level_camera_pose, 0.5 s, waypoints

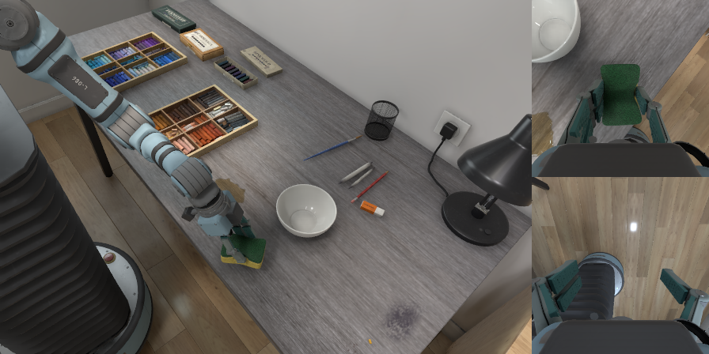R -487 726 35, 0 100 0, -77 0 -64, 120. L -15 762 440, 42 90 -9, -21 0 -98, 50. Camera 1567, 4 76 65, 100 -5 0
R378681259500600500423500436120 L496690360542590491479500402050

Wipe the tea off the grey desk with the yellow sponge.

L485692383542591506514500401048
